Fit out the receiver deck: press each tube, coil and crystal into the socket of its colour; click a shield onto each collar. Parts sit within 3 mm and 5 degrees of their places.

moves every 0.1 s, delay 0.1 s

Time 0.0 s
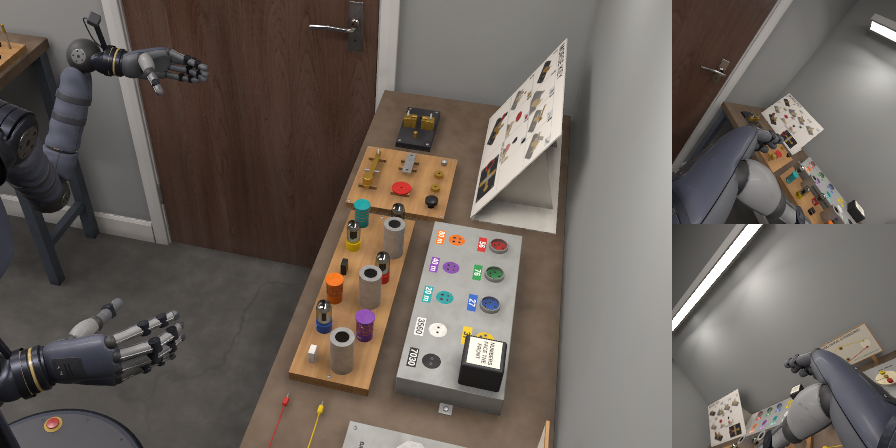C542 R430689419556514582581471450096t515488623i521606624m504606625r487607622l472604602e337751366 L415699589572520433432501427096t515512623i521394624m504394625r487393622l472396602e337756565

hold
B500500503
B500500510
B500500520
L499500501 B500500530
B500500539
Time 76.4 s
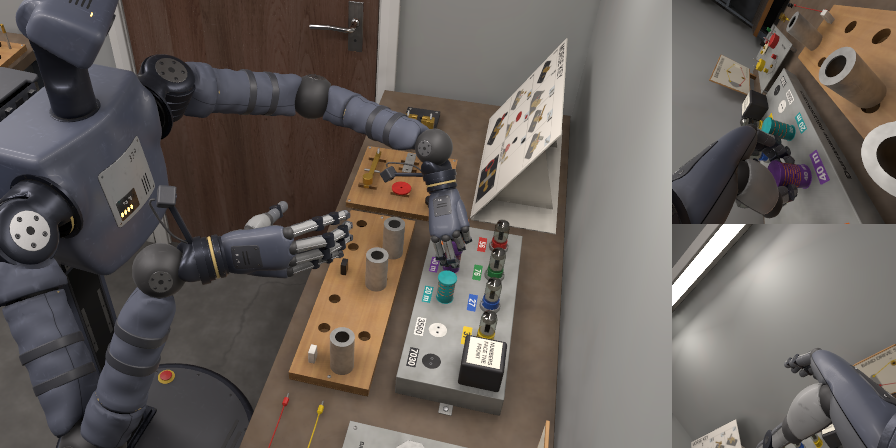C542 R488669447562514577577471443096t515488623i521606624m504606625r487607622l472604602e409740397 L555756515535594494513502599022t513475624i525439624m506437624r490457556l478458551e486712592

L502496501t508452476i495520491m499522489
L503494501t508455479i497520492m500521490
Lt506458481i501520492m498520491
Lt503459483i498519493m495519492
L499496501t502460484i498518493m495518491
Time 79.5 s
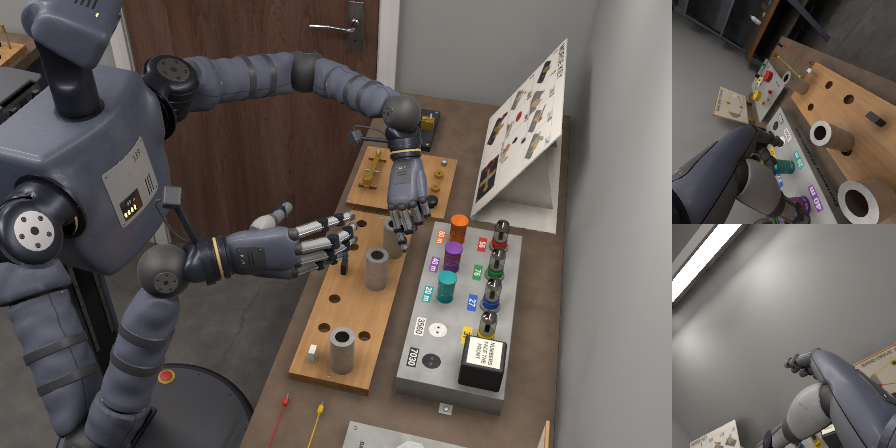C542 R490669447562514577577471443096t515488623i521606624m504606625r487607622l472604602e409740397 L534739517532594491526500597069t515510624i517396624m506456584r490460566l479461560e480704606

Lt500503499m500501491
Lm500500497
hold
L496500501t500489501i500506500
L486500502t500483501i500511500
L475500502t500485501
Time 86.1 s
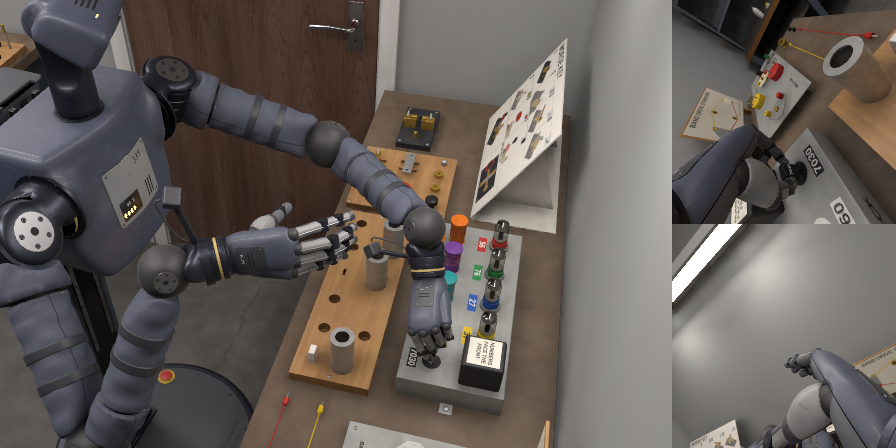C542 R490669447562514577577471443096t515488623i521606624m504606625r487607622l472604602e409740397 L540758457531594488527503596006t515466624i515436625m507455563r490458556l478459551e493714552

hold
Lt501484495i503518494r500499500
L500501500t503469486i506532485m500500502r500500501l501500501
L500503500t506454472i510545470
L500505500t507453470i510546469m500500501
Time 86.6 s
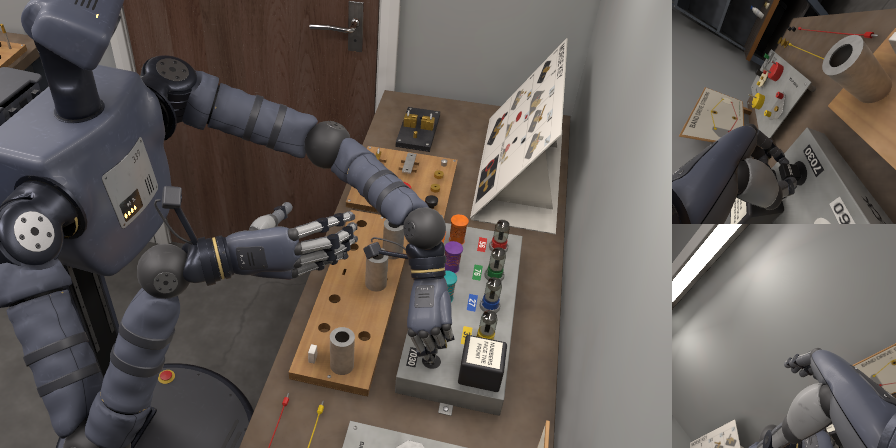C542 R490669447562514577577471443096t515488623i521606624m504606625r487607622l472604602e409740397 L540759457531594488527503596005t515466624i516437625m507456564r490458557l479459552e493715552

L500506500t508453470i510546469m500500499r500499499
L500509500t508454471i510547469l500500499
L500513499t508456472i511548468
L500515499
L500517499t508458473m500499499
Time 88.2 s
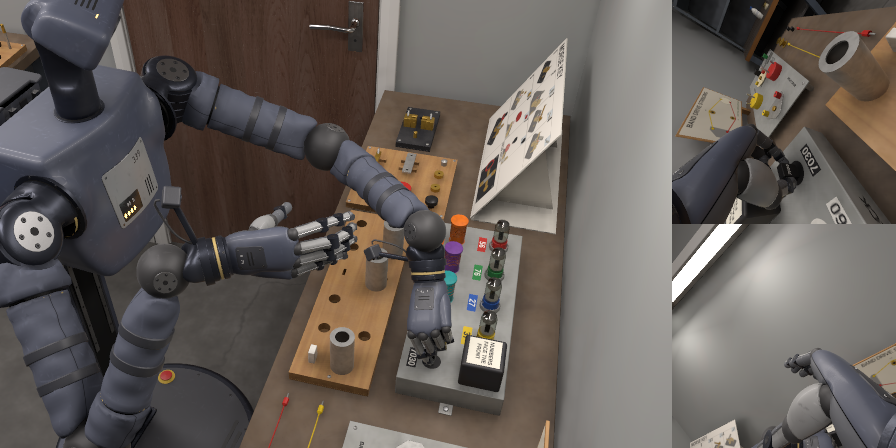C542 R490669447562514577577471443096t515488623i521606624m504606625r487607622l472604602e409740397 L540760457531594488528503596006t515466624i516436625m507455562r490456556l478458551e492715552

L499500500t500494498i500505498
Lt499501500i498499500
Lt499502500i499498500
L500498500t500503500i500497500
L500488500t500503500i500496500
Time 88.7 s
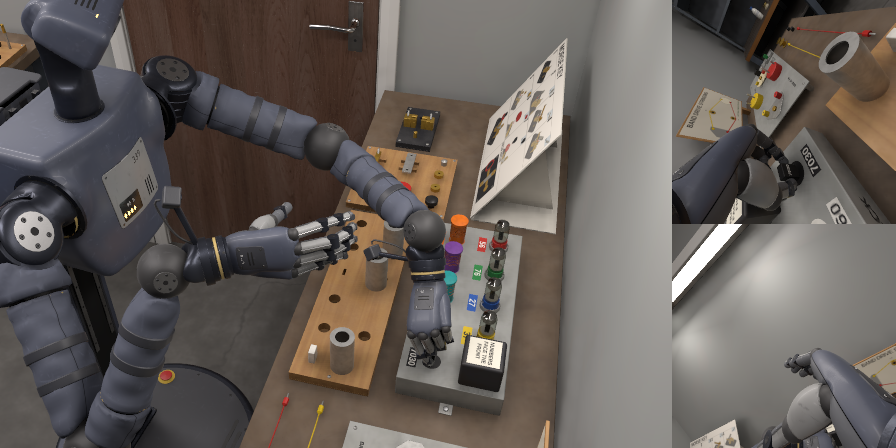C542 R490669447562514577577471443096t515488623i521606624m504606625r487607622l472604602e409740397 L540760457531594488528503596010t514469624i515433625m507455562r490456556l478458551e492715552

L497477501t501514500i500488500m500501505r500502503l500502503
L486470502i500490500m500502507r500504504l501503505e505486512
L473469503i500495500m500501508r500502504l500501503
L460480506501500499500m499500506r500501503l501501505
L452492507t500501500m499500505
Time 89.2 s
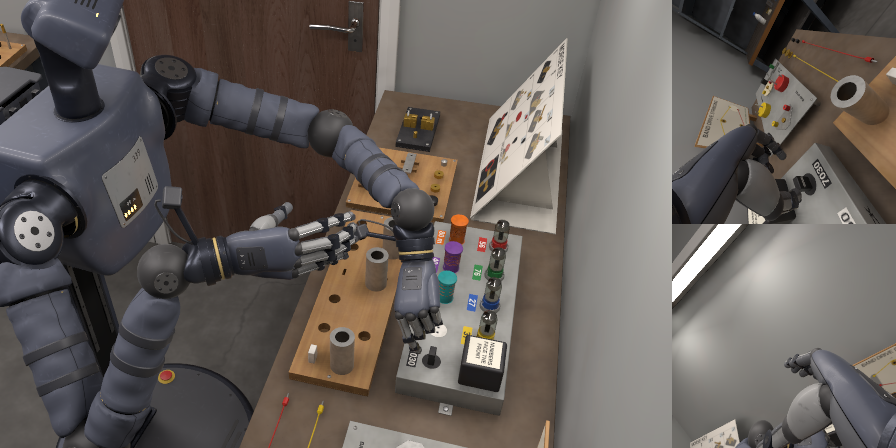C542 R490669447562514577577471443096t515488623i521606624m504606625r487607622l472604602e409740397 L529746459532594489528502596028t515483624i515424625m507456571r490459560l478460555e494710559

L448499506r500499504l501501504
L448500506500501499500r500499504
L447501506501501499500
L448501506r500500502
L450503506501500499500r500501501e498504506
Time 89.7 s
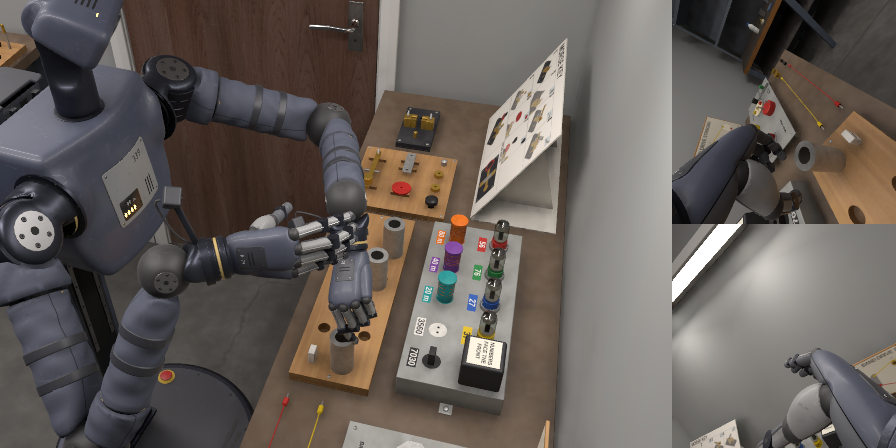C542 R490669447562514577577471443096t515488623i521606624m504606625r487607622l472604602e409740397 L501746462533594489528501596028t515483624i515424625m506457574r490459565l479461559e493714567

L455505505
L467508504
L480510502
L491508501
hold
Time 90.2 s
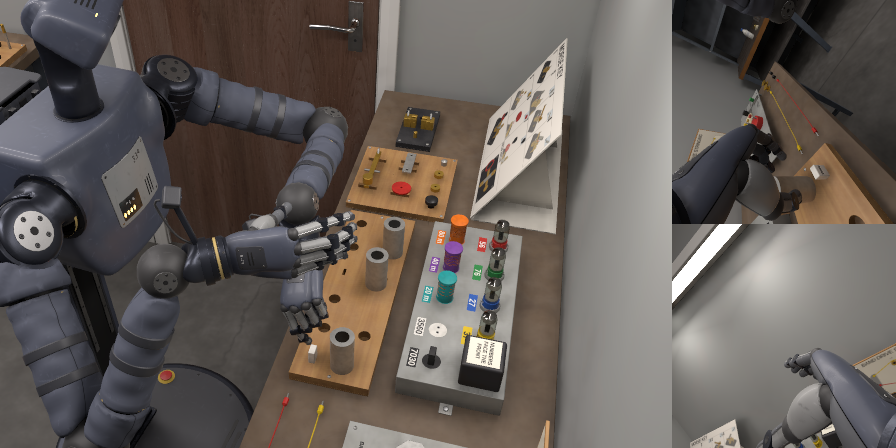C542 R490669447562514577577471443096t515488623i521606624m504606625r487607622l472604602e409740397 L486750464534593490528500596028t515483624i515424625m506457574r490460566l479461559e491717568

hold
hold
L500512500t500495500i500504500
L500525500500499500500
L500531500t500495500i500504500
L500530500500499500500t500496500i500504500
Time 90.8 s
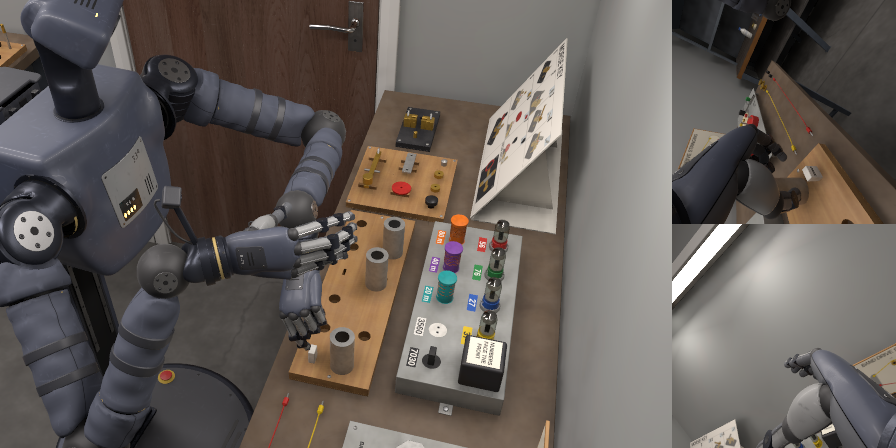C542 R490669447562514577577471443096t515488623i521606624m504606625r487607622l472604602e409740397 L486757464534594490528500596023t515479624i515427625m506457574r490460566l479461559e489722569

L499524500t500496500i500504500
L499515500500499499500t500496500i500504500
L500507500t500496500i500504500
Lt500496500i500504500
Lt500496500i500504500
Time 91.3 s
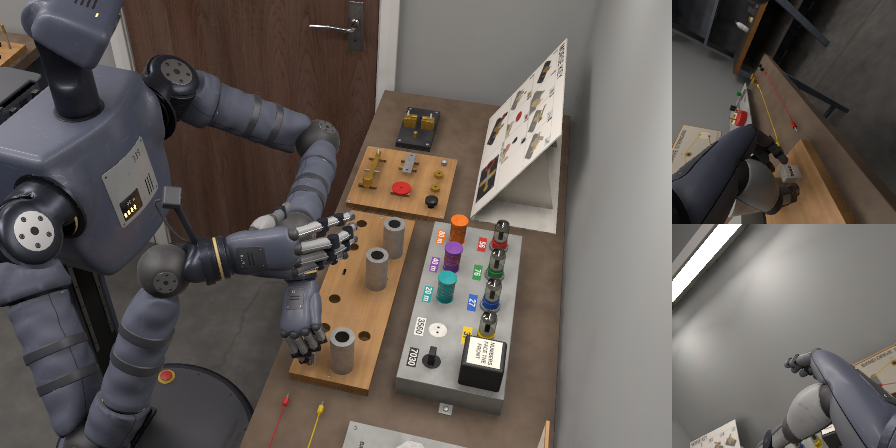C542 R490669447562514577577471443096t515488623i521606624m504606625r487607622l472604602e409740397 L486766463535593491526500596014t515473624i516432625m506457574r490460566l479461559e487725569

Lt500496500i500504500
Lt500496500i500504500
Lt500496500i500504500
Lt500499500i500501500
Lt500495498i500506498m500500499r500500499
Lt500490497i501510497m500500497r500500497l500500498
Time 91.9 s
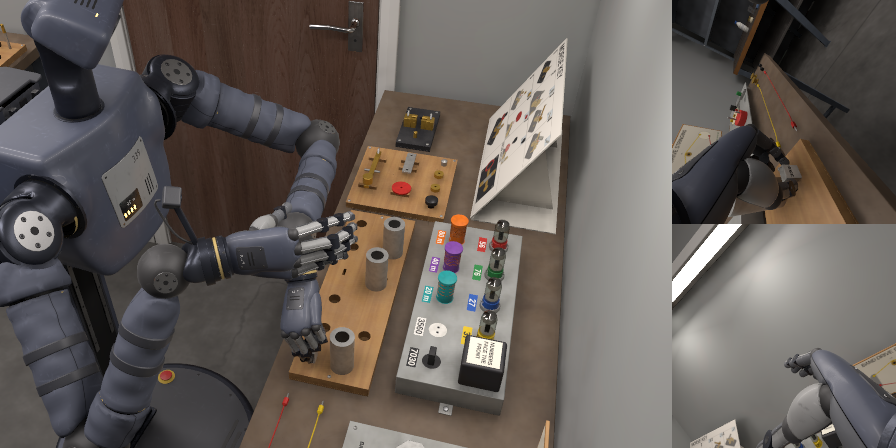C542 R490669447562514577577471443096t515488623i521606624m504606625r487607622l472604602e409740397 L486766464535593491526500597009t515469625i516436626m506457574r490460566l479461559e487725569

Lt501487496i502512496l501500497
Lm500500497r500500497
Li501512496m500500497r500500497l501499497
Lm500500497
Lm500500497r500500497l500500498
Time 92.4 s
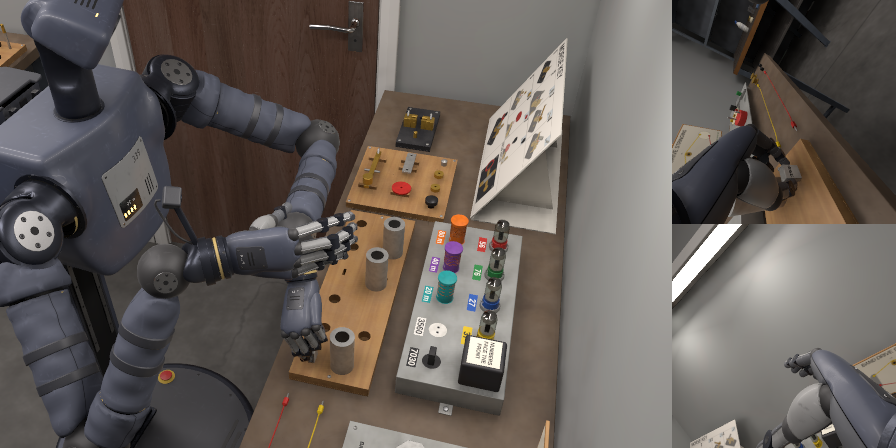C542 R490669447562514577577471443096t515488623i521606624m504606625r487607622l472604602e409740397 L486766464535593491526500597007t515468624i515437625m506456569r490460561l479461555e487725569

Lm500500497r500500497l500500498
L500498500
L500488500m500500497r500499498l500499498
L500476500
L500463500
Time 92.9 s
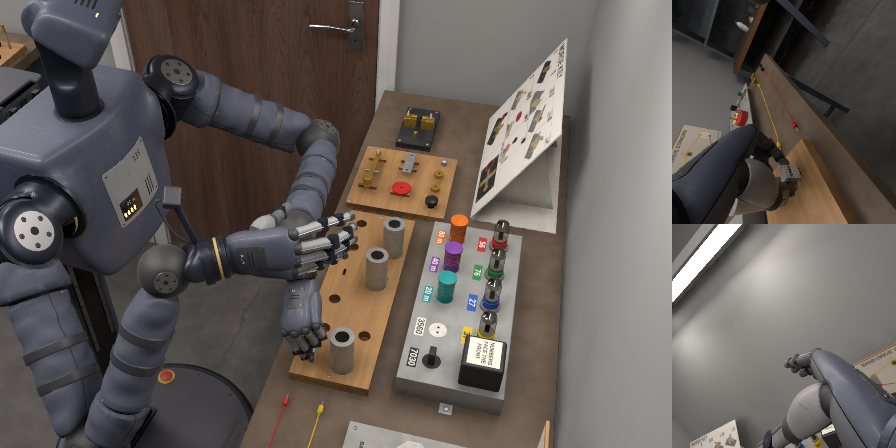C542 R490669447562514577577471443096t515488623i521606624m504606625r487607622l472604602e409740397 L486763463535593491526500597007t515468624i515437625m506456565r491459558l479460552e488723569

L503454501m500499498r499499499l500499499
L515455503
L529462506
L541477508r500499499
L549490509
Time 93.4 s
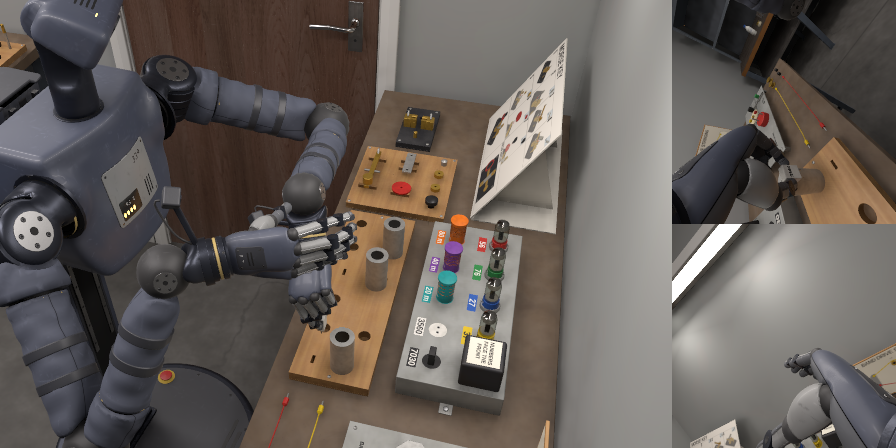C542 R490669447562514577577471443096t515488623i521606624m504606625r487607622l472604602e409740397 L494741465535593491526500596007t515468624i515437625m506455563r490458557l478459551e493712570

L552498510
L552499510e502491507
L552500510
L552500510
L551503510
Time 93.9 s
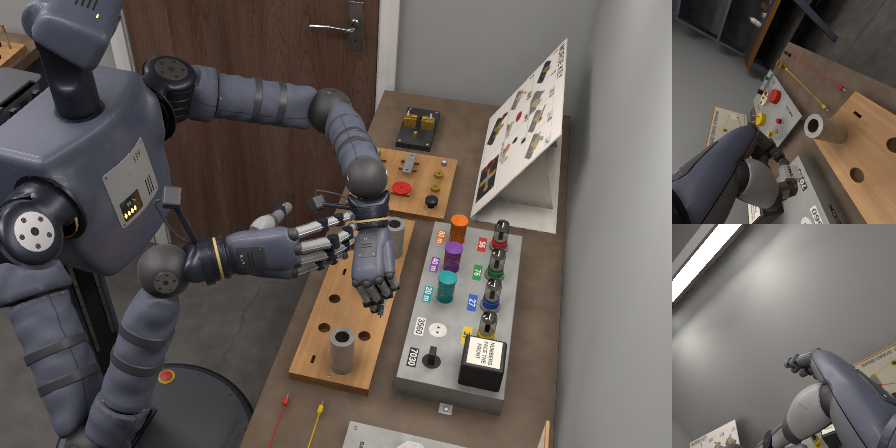C542 R490669447562514577577471443096t515488623i521606624m504606625r487607622l472604602e409740397 L522740471535593491526500596007t515468624i515437625m506455563r490457556l478459551e494708572

L549507509
L540519507
L529530506
L516530503
L506522501
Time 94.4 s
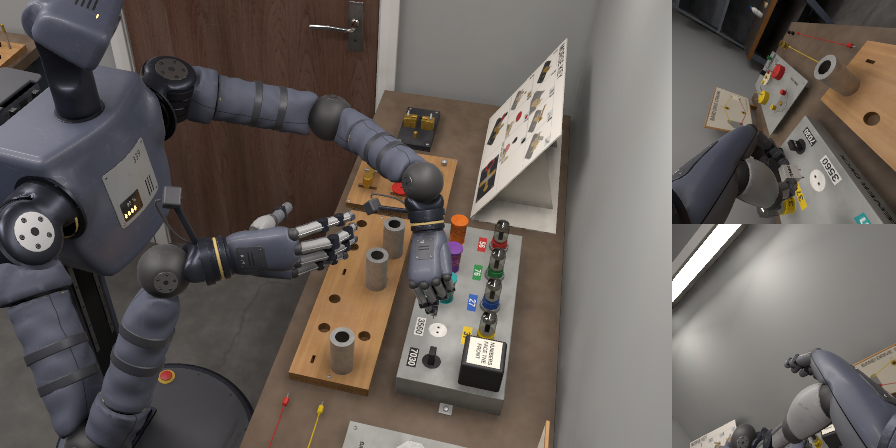C542 R490669447562514577577471443096t515488623i521606624m504606625r487607622l472604602e409740397 L544750475534593491526500596007t515468624i515437625m506455563r490457556l478459551e493711567

L500512500
L499504500
hold
hold
L500502501
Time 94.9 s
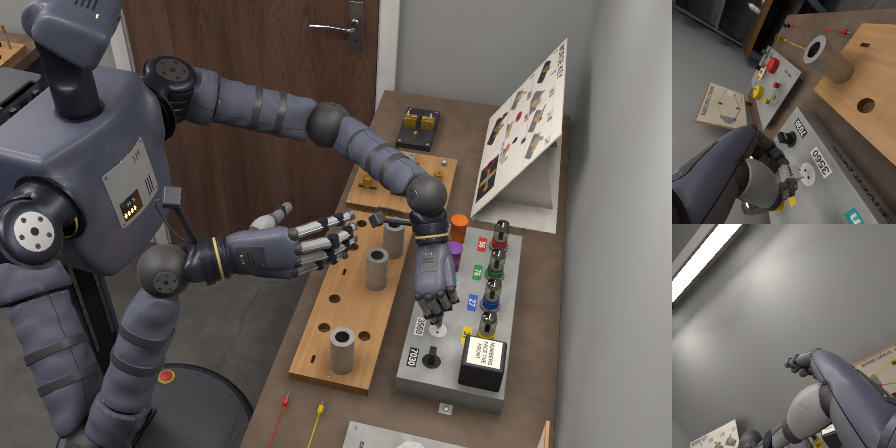C542 R490669447562514577577471443096t515488623i521606624m504606625r487607622l472604602e409740397 L544754475535593491526500596007t515468624i515437625m506455563r490457556l478459551e493713567

L500505501
L500506500
L500505500
L500506500
L500506500
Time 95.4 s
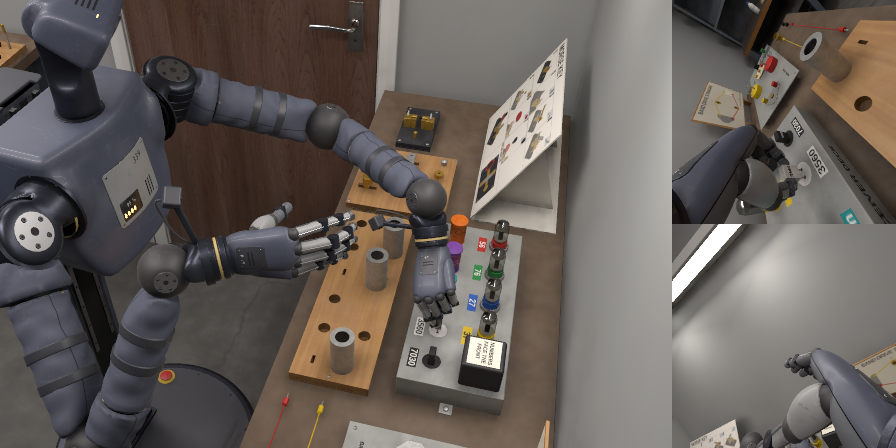C542 R490669447562514577577471443096t515488623i521606624m504606625r487607622l472604602e409740397 L544757475535593491526500596007t515468624i515437625m506455563r490457556l478459551e492714567

L500504500
hold
hold
hold
L500501500t502475490i504523491m500500501r500500501l500500501
L500503500t505459479i508538479m500500502
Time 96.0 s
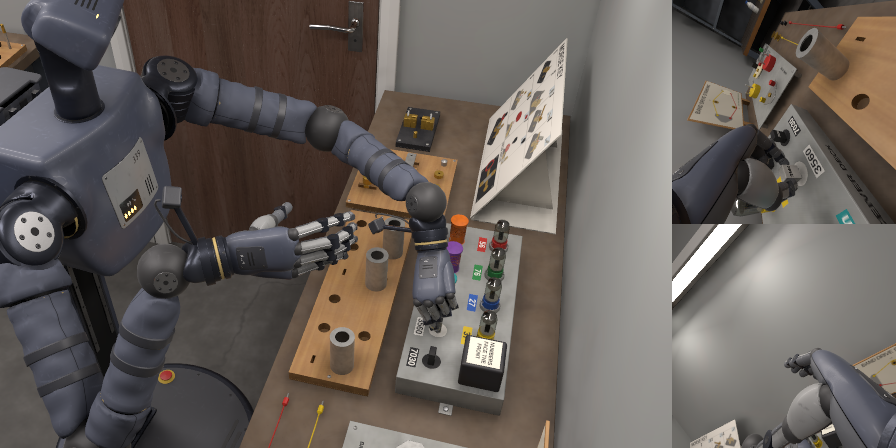C542 R490669447562514577577471443096t515488623i521606624m504606625r487607622l472604602e409740397 L544758475535593491526500596007t515468624i515437625m506455563r490457556l478459551e492715567

L500505500t507452470i510545470m500500501
L500506500i511546469r500499499
L499509500m500500499l500500499
L499513499i511548468
L500515499t508456472
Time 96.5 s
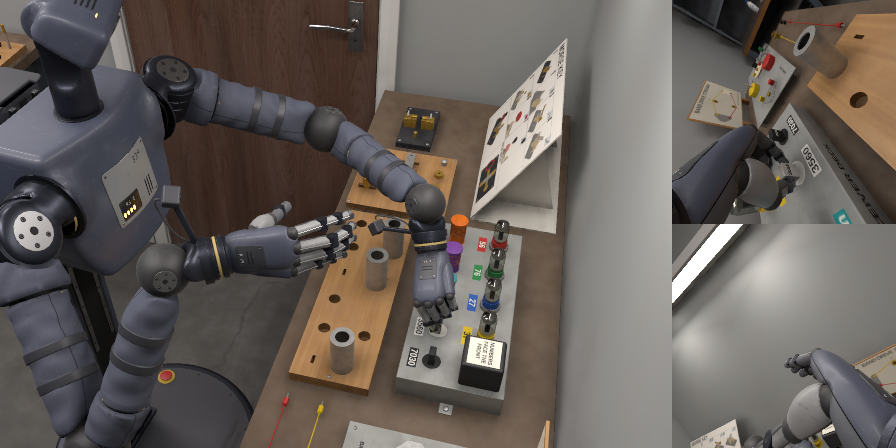C542 R489669448562514577577471443096t515488623i521606624m504606625r487607622l472604602e409740397 L544760475536593490526500597004t514464622i515435625m506455563r490457556l478459551e492716567

L500517498e499503498
L500517498
Lt509456471i511548469
hold
hold
L499504497t508458474i510546473
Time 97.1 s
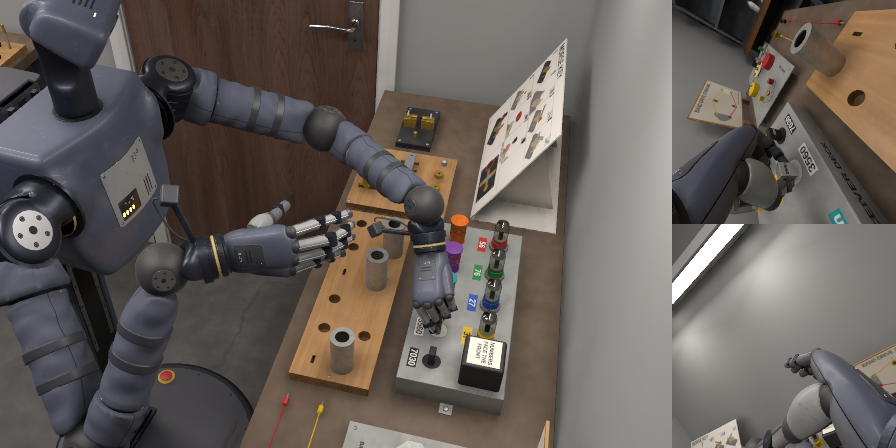C542 R489669448562514577577471443096t515488623i521606624m504606625r487607622l472604602e409740397 L544761476536593490526501597003t513463622i515435624m506455563r490457556l478459551e492716567

L499496497t507464481i509541480m500499499
L500496497t506471486i507535485r500500499l501499499
L499496497t504475489i505531488
Lt503476491i505526491
Lt502477491i503523492
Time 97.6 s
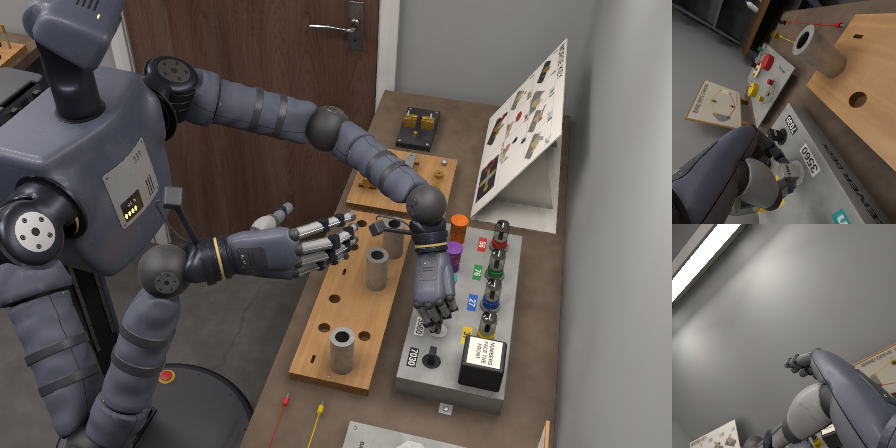C542 R490669447562514577577471443096t515488623i521606624m504606625r487607622l472604602e409740397 L545760475535593491526500597006t515467624i517437625m506454562r490457555l478458550e492715567

Lt500483494i497516494
L500499499t501493498i494501499
L505498498t505500500i500495501
Lt504502500i500494501
L505496498t503503500i499492501
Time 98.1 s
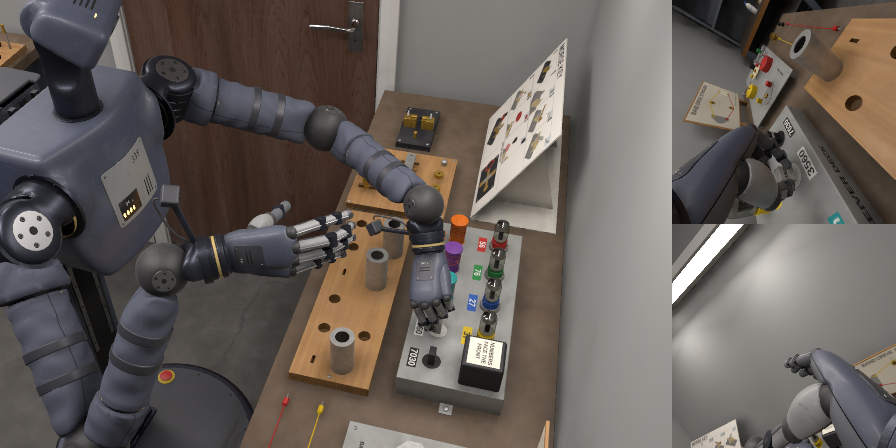C542 R489669447562514577577471443096t515488623i521606624m504606625r487607622l472604602e409740397 L543760475534594491527500596006t514469624i519441624m506454562r490457555l478458550e492715567

L504486498t501503500i499491501
L502476499t500515500i498483501m500501505r500502504l501502502
L495465498500497500500t500513500i498488500m500501506l501502505
L488457497500494499500t500509500i497494500m500502508r500502507l501503505
L479459493500489499500m500501507r500501504l500501505
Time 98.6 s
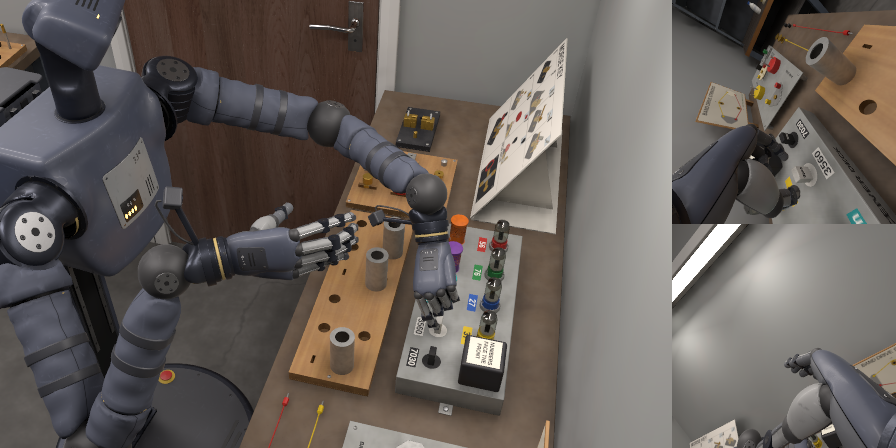C542 R490669447562514577577471443096t515488623i521606624m504606625r487607622l472604602e409740397 L543748474535593492524500597028t515482624i517422626m506456567r490459559l479460553e494709569

L473468491500485499500m500500505
L471481489500484499500m500500503r500500502l500500503e502489503
L472491489499484499500m500500502
L477497492500487499500r500500502l500500502
L484499495500491499500r500500502
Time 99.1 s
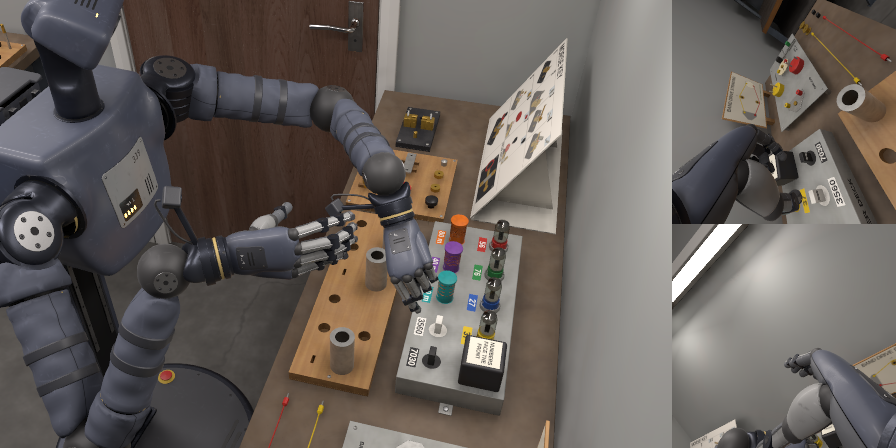C542 R490669447562514577577471443096t515488623i521606624m504606625r487607622l472604602e409740397 L529736470539592501497500600028t515483624i515424626m506457574r490459564l479461558e495705569

L493500497
L498500499
Lr500500501
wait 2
Lt500503501i501496501m500500504
Lt500512502i503486502m499495523
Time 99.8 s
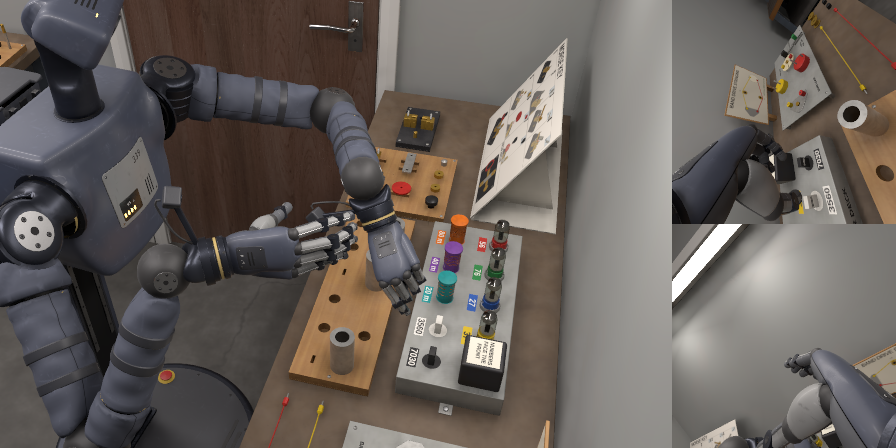C542 R490669447562514577577471443096t515488623i521606624m504606625r487607622l472604602e409740397 L526736469539592503492500600028t515483624i515423626m506457574r490460566l479461559e495705568

Lt500521500i505479500m498476542
Lt500524498i506478498m500445544
Lt500518497i506484497m500445527
Lm502464507
Lm501484499
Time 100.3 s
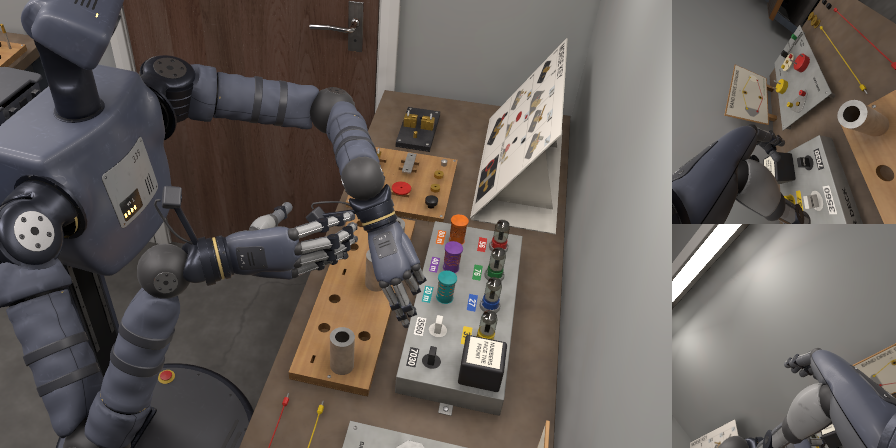C542 R490669447562514577577471443096t515488623i521606624m504606625r487607622l472604602e409740397 L526736469539592503492500600096t515511623i523395625m505403626r490460566l479461559e495705568

hold
hold
L489500497t500489501i500506501m500508500
L477500493t500483501i500512501m500513500
L465501488t500485501i500513501m500513501
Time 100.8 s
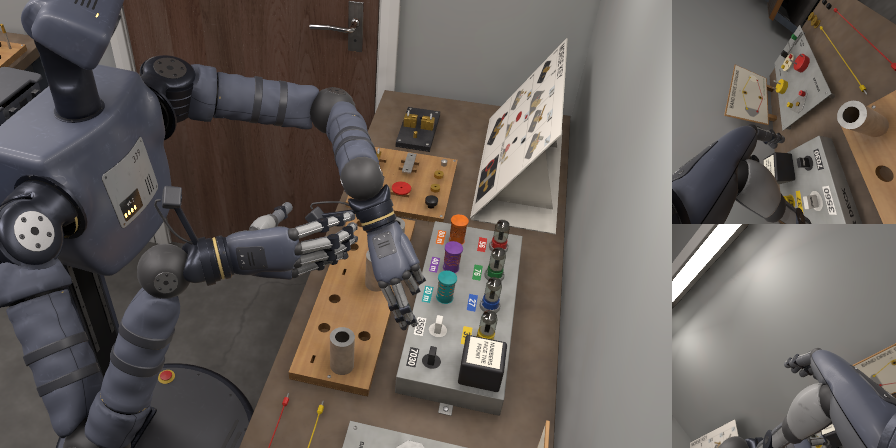C542 R490669447562514577577471443096t515488623i521606624m504606625r487607622l472604602e409740397 L523736468539592503492500600093t515506624i524398625m506399625r490460566l479461559e495706568

L458502485t500494500i500511500m500511500
L455504485t500496500i500504500m500505500
L459507487500500501500i500504500m500504500
L471510490t500495500i500500499m500501500
L483511494t500490500i500503500m500504500r500500498l500500499e499505493
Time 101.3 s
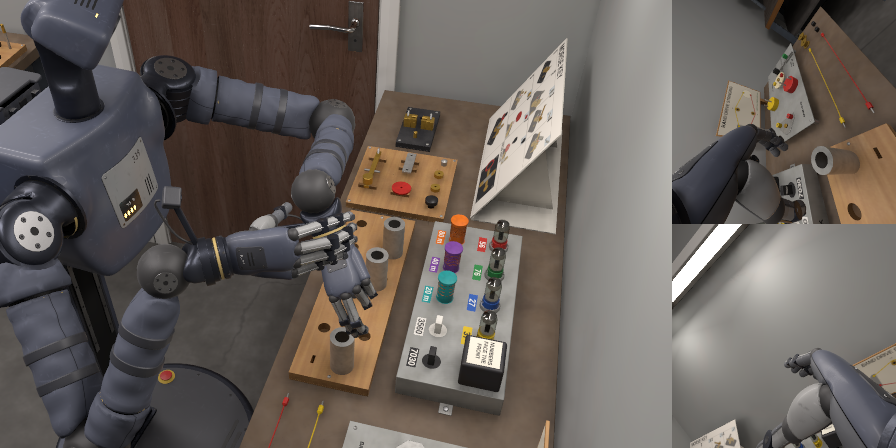C542 R490669447562514577577471443096t515488623i521606624m504606625r487607622l472604602e409740397 L502738461539592503492500600068t515494624i524411626m506412625r490460566l479461559e495710560

L493508498t500500501i500501500m500501500r499500500l501500500e500501499
L498503500t500503500
Lr500500501l500500501
hold
L500502500t500497500i500504500m500504500
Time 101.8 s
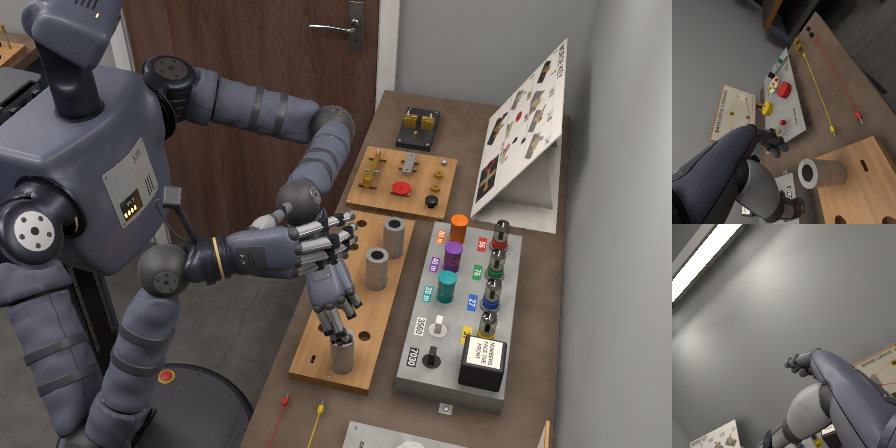C542 R490669447562514577577471443096t515488623i521606624m504606625r487607622l472604602e409740397 L499741460539592503492500600065t515493624i524413625m506413625r490460566l479461560e494710559

L500512500t500495500i500505500m500505500
L500523500t500495500i500505500
L501530500t500495500i500505500m501505500
L500530500t500496500i500505500m501505500
L500523500t500496500i500505500m500505500
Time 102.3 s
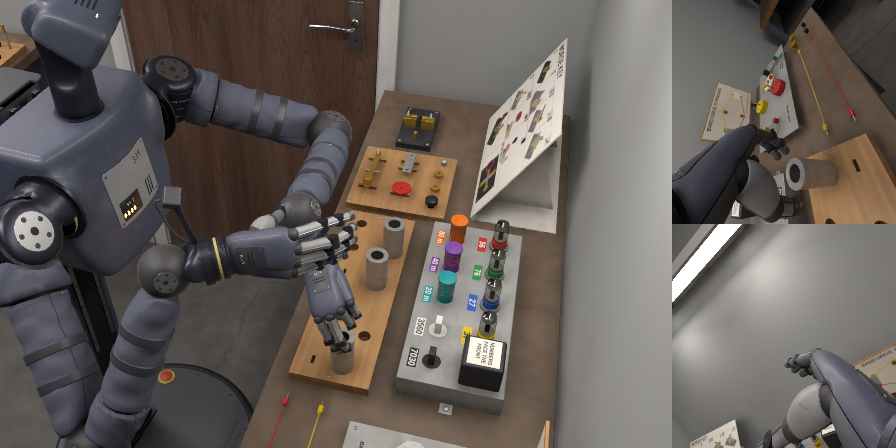C542 R490669447562514577577471443096t515488623i521606624m504606625r487607622l472604602e409740397 L499751460539592503492500600053t515487624i524420625m506420625r490460566l478461560e492716560

L500514500t500496500i500505500m500505500
L500506501t500496500i500505500m500505500
Lt500496500i500505500m500505500
L500500500t500496500i500505500m500505500
Lt500501500i500505500m499500500
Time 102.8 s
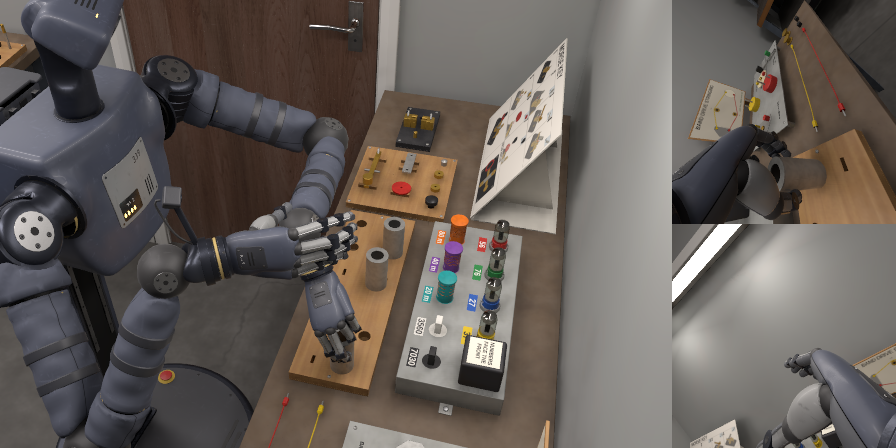C542 R490669447562514577577471443096t515488623i521606624m504606625r487607622l472604602e409740397 L499756460539592503492500600041t515483625i524427626m506427625r490460566l478461560e491718561

Lt500493499i500503499m500503499r500500499l500500499
Lt501485497i499505499m500506498r500500497l501500497
Lt502478495i499508498m500509497
Lr500500497l501499497
L499498500t502479496i499511498m500511497r500500497l501500498
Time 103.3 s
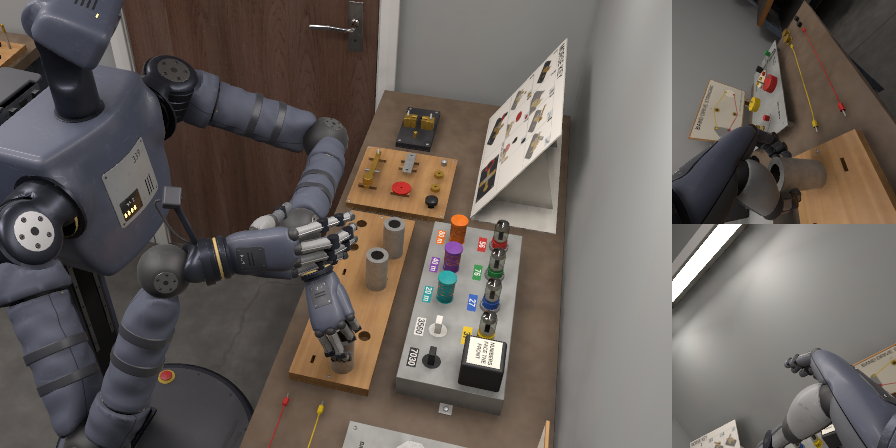C542 R490669447562514577577471443096t515488623i521606624m504606625r487607622l472604602e409740397 L499756460539592503492500600038t515481624i524428625m506428625r490460563l479461557e491718561

L499489500t501480496l500500498
L500476500r500500497l500500498
L504464501500499500500
L507456503r500499497l500499498
L516455507
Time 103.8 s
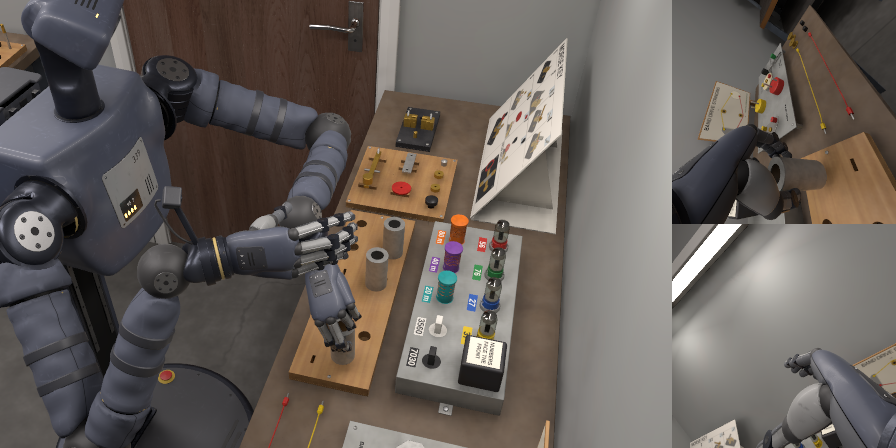C542 R490669447562514577577471443096t515488623i521606624m504606625r487607622l472604602e409740397 L500745460539592503491500600038t515481624i524429626m507428625r490460559l479460554e494711560

L526460511500499500500e507474510
L536471515500498501500t502479496r499499498l500499498
L543482518500498502500
L546491519500498501500
L547496519500498501500t502479495m499510497r500498499
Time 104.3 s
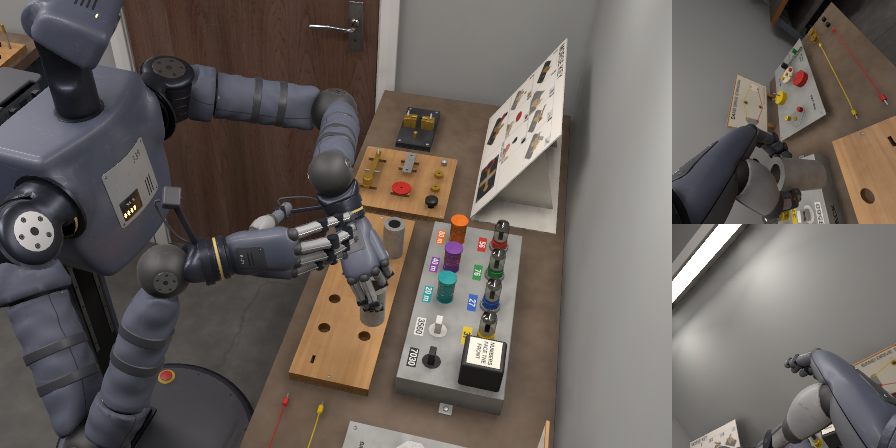C542 R490669447562514577577471443096t515488623i521606624m504606625r487607622l472604602e409740397 L517729467537593504488500599038t515481624i524429626m507428625r490458556l478458551e496702567

L547499519500498501500
L548500520500498501500
L547500520499498501500
L547500519499498501500
L547500519500498500500
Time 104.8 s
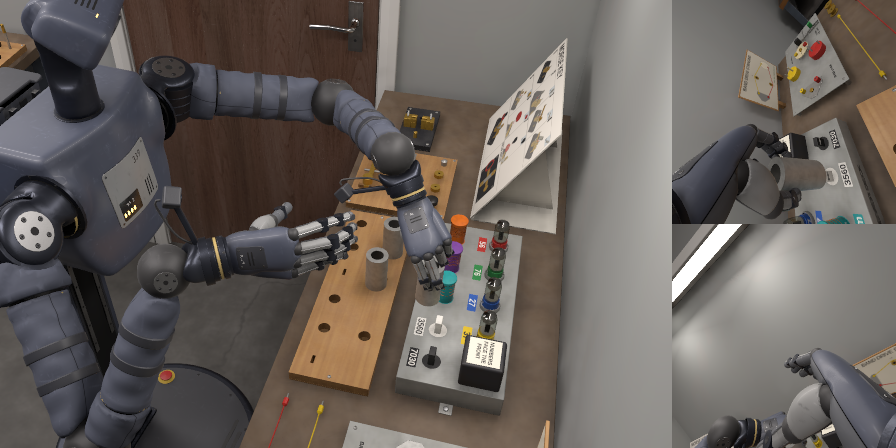C542 R490669447562514577577471443096t515488623i521606624m504606625r487607622l472604602e409740397 L543728478534594505485500599038t515481624i524428626m506428625r490457556l478458551e496701571

L547499519500498500500
L545500519500498501500
L541500517500498501500
L532499513
L522499508500499500500
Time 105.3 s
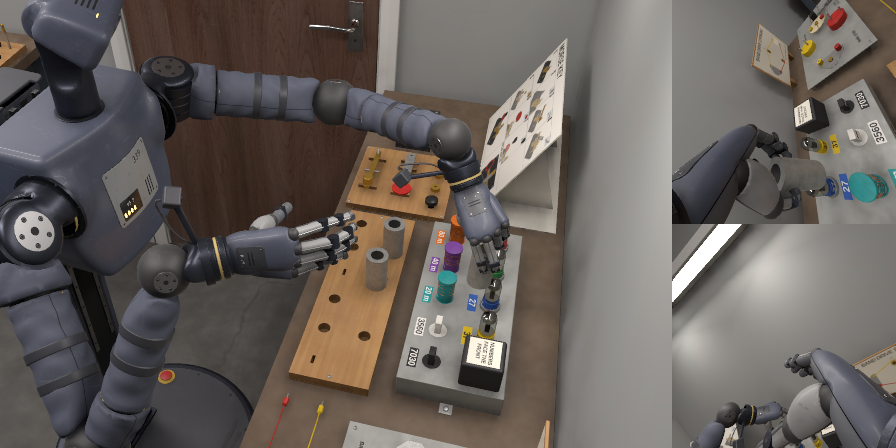C542 R490669447562514577577471443096t515488623i521606624m504606625r487607622l472604602e409740397 L567729488532594506481500598038t515481624i524428626m506428625r490457556l478458551e497698565

L511499504
hold
hold
L499503500501499497500
L500508500501499496500
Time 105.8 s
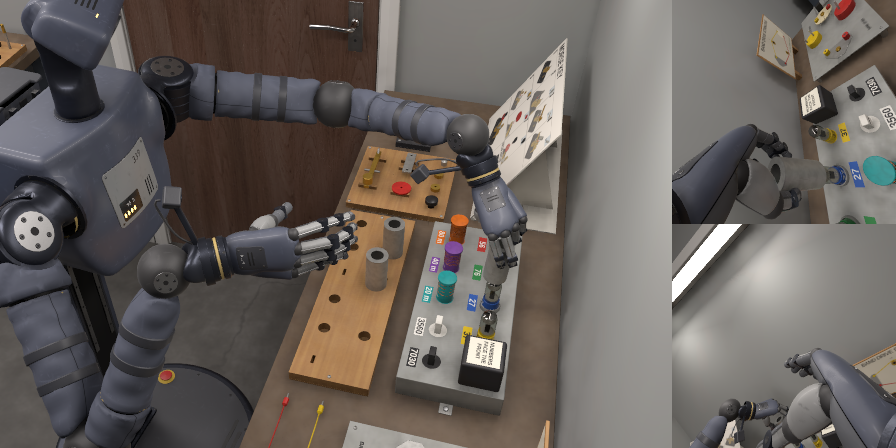C542 R490669447562514577577471443096t515488623i521606624m504606625r487607622l472604602e409740397 L571728490533594507481500598038t515481624i524428626m506428625r490457556l478458551e497698564

L500519499500500497500e499507505
L499529499
L499533500
L500529501
L500521500
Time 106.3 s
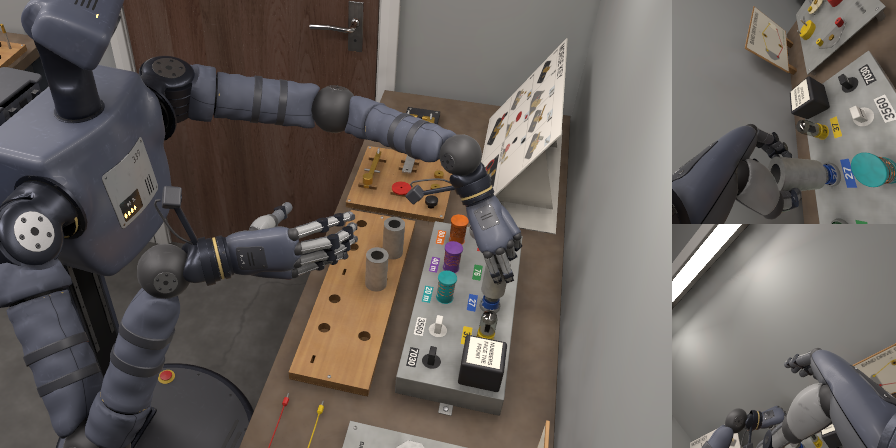C542 R490669447562514577577471443096t515488623i521606624m504606625r487607622l472604602e409740397 L571741489536593507480500598038t515481624i524428626m506428625r490457556l478458551e496704565

L499514500
L499511500
L500511500
L500507500
hold
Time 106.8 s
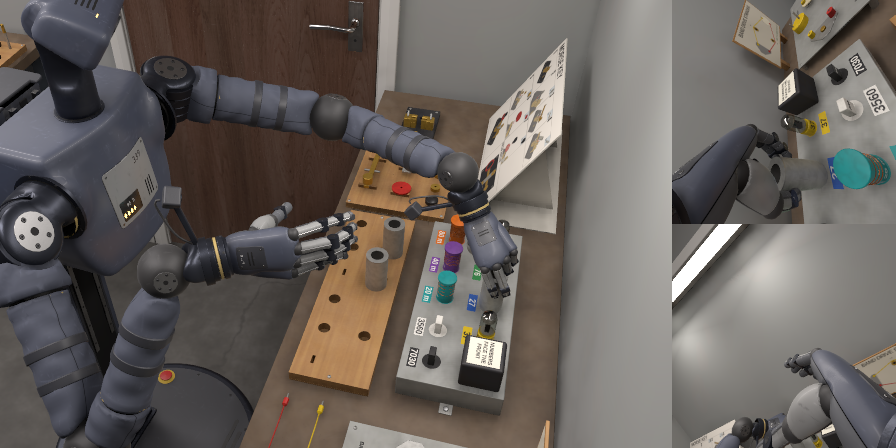C542 R490669447562514577577471443096t515488623i521606624m504606625r487607622l472604602e409740397 L571749489536593507480500598038t515481624i524428626m506428625r490457556l478458551e495707565

hold
L500501500t501484497i499508498m500508498
Lt500495499i500503499m500503499
L500500500t500501500i500499500m500499500
L500498500t500502500i500498500m500498500
L500490501t500503500i500496500m500497500
L500481501t500504500i500496500m500496500
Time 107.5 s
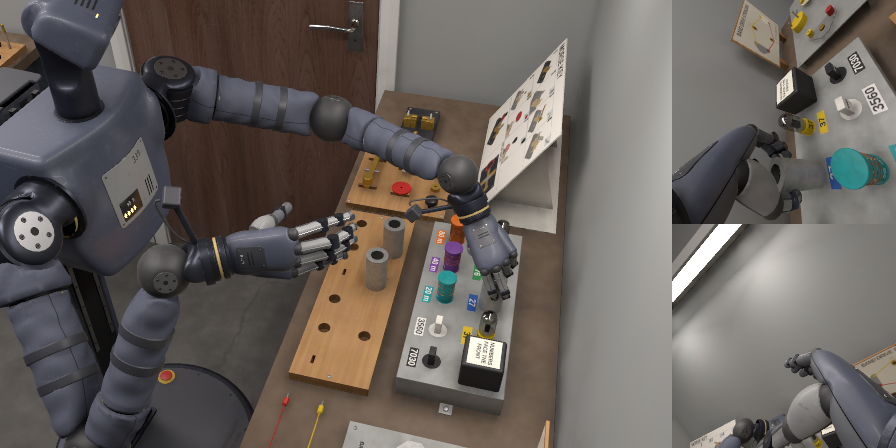C542 R490669447562514577577471443096t515488623i521606624m504606625r487607622l472604602e409740397 L571749489536593507480500598042t515483624i524426625m506426625r490457556l478458551e495707565

L499477502t500505500i500493500m500494500r500502503l500500503
L499481502t500503500i500495500r500501503l500501503
L500488502t500501500r500502506l501502506
Lr500501503
Ll500500503
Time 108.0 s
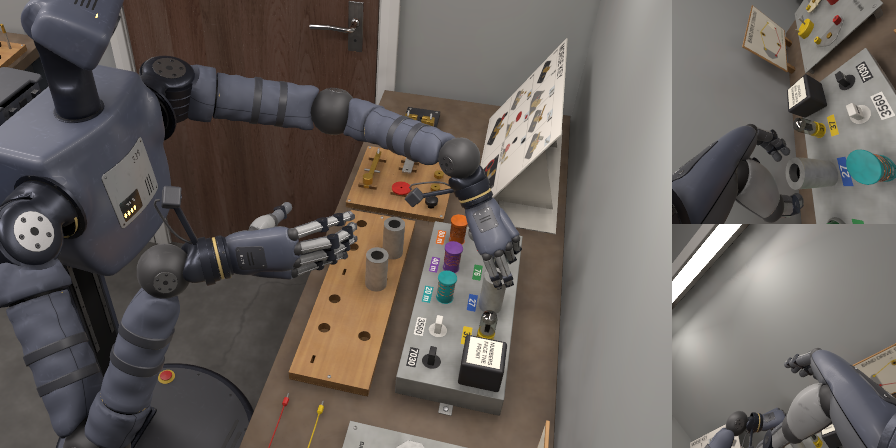C542 R490669447562514577577471443096t515488623i521606624m504606625r487607622l472604602e409740397 L571740490536593507480500598053t515488624i524420625m506420625r490459561l479460556e496704566

Lr500500502l500500502
L499500500500499501500t500495500i500504500m500504500r500501505l500501502
L500500500499496504500t500488500i500512500m500512500
L502499499498492508500t500488500i500512500m500512500
L502499499497489510500t500489500i500512500m500512500
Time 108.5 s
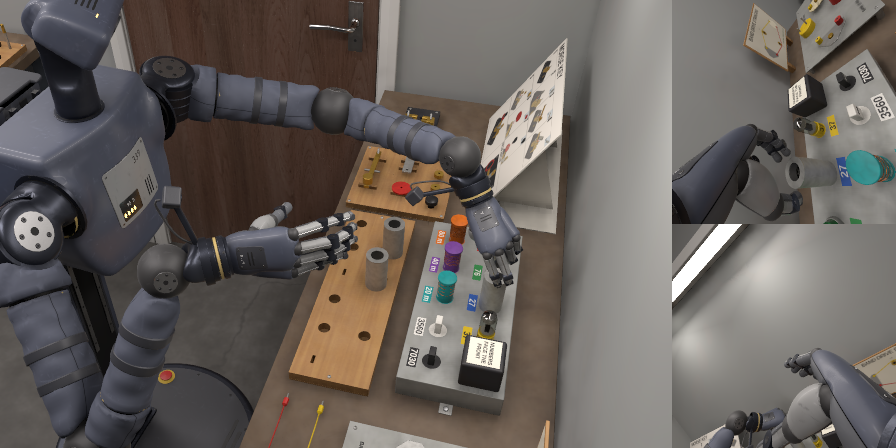C542 R490669447562514577577471443096t515488623i521606624m504606625r487607622l472604602e409740397 L571740490532594508476500597038t515480625i524427626m506427626r490460566l478461559e496703564

L501500499497488510500t500497500i500506500m500505500
L502500500497489510500t500497500i500504500m500504500
L502500501497489510500t500500499
L502501501496489510500t500494499i499504499m500504499r500500499
L502501501496489509500t500497500i499500500m500500499r500499500
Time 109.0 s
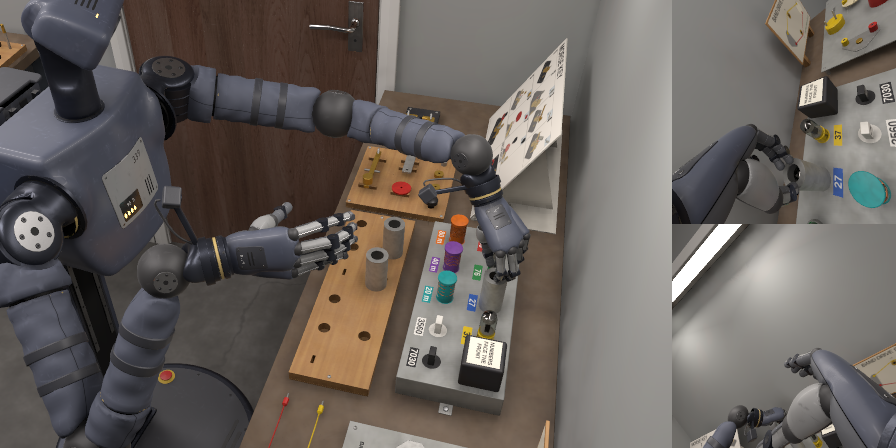C542 R490669447562514577577471443096t515488623i521606624m504606625r487607622l472604602e409740397 L571740490511599506456499590022t515473624i524436626m506436625r490460566l478461559e497701559

L502501500497489509500t500495499i499503499m500502499r500500499
L501502500498490509500t500500501i500499500m500498500r500500501
L501507500498493506500
L500512500
L500517501i501498501m500499501
